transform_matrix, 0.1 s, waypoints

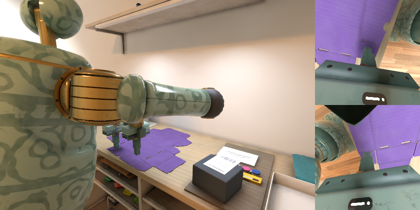R 372 -79 53, 0 0 -100, 99 -17 0, 0. L 399 90 22, 1 0 -100, -99 16 -1, 0. Base. Camera -90 -534 394, 78 58 -21, 59 -80 -1
right matrix: 0.171 0.985 -0.005 0.372 0.985 -0.171 0.000 -0.079 -0.001 -0.005 -1.000 0.053; gripper: 0.000
left matrix: -0.155 -0.988 0.008 0.399 -0.988 0.155 0.000 0.090 -0.001 -0.008 -1.000 0.022; gripper: 0.000
base: 0.000 0.000 0.000

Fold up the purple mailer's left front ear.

right matrix: 0.170 0.985 -0.004 0.377 0.985 -0.170 -0.013 -0.056 -0.014 -0.002 -1.000 0.019
left matrix: -0.155 -0.988 0.003 0.398 -0.988 0.155 0.000 0.089 0.000 -0.003 -1.000 0.015
